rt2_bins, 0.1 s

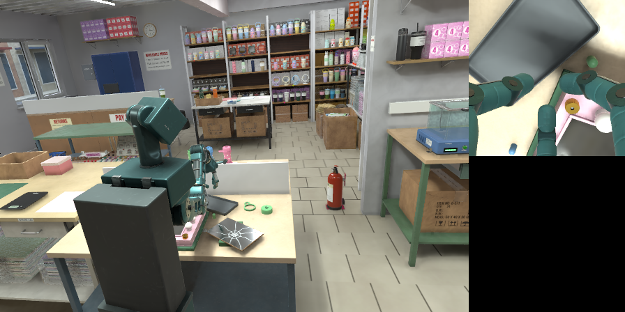R 665 126 159, 11 0 -99, -99 3 -11, 29, tips 0 -23 152, 20 11 152, -20 11 152. Base. Camera -615 -476 827, 88 32 -35, 30 -95 -9

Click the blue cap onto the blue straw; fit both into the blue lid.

0 126 149 122 127 126 138 205 128 128 128 128 128 128 128 128 128 128 128 128
